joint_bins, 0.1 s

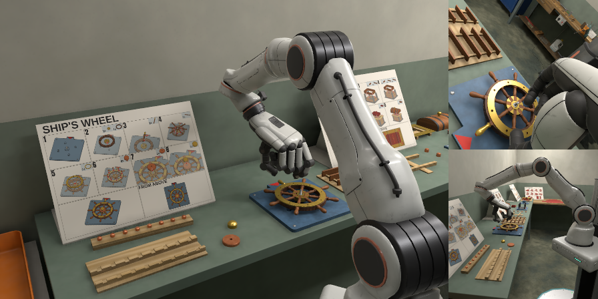R joints 44 40 74 -66 124 105, 374 -449 76, -7 1 -100, -98 17 7, 29, tips 23 30 161, 23 100 158, 9 62 105, -14 57 94, -31 56 85. Torso joints 508. Base. Camera 81 583 603, 39 -84 -38, -91 -42 -1

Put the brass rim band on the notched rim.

127 133 126 131 124 132 41 129 133 125 128 125 129 128 128 128 128 128 128 128 128 128 128 128 128 128
